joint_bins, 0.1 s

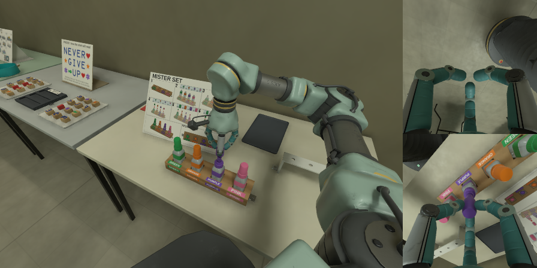R joints 84 60 -68 120 -134 134 -131, 409 -304 184, 0 0 -100, 78 -63 1, 21, tips 0 -19 146, 15 9 146, -16 10 146. L joints 95 59 -77 122 -126 129 -83, 398 287 206, 0 0 -100, -19 -98 0, 15, tips 0 16 132, 14 -8 132, -14 -8 132. Torso joints 289. Base. Camera 98 -44 575, 66 -40 -64, -52 -86 0

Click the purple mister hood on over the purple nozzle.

128 128 128 128 128 128 128 11 128 128 128 128 128 128 128 128 128 128 128 128 128 128 128 128 28 128 128 128 128 128 128 128 128 128 128 128 128 128
